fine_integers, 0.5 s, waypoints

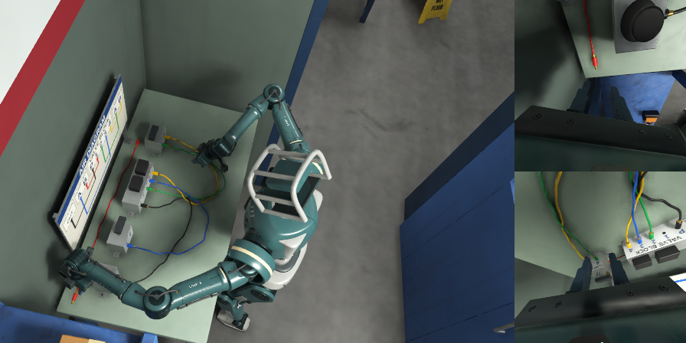R 455 -140 178, 51 -1 -86, 1 100 0, 32. L 545 533 151, 5 23 -97, -100 9 -3, 36. Base. Camera 3 748 1910, 10 -48 -87, -87 -46 15
45536,-14029,17848,157,26092,-95,3207,54521,53333,15079,-19897,21672,2083,3641,0,0,0

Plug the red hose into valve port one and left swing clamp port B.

45531,-14014,17850,155,26095,-93,3208,57214,54072,5205,-20133,21482,2209,3641,-1,-21,1
